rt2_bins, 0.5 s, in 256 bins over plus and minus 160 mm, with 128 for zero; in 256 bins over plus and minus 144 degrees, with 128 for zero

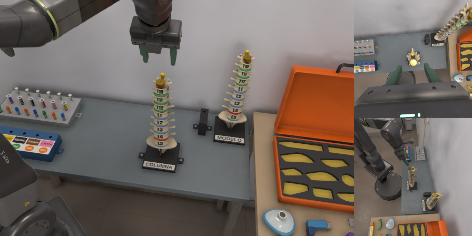R 510 61 446, 24 20 -95, 66 -75 0, 60. Base. Camera 110 -445 903, 47 50 -72, 75 -66 3

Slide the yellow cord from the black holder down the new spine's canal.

0 124 124 132 128 128 128 116 128 128 128
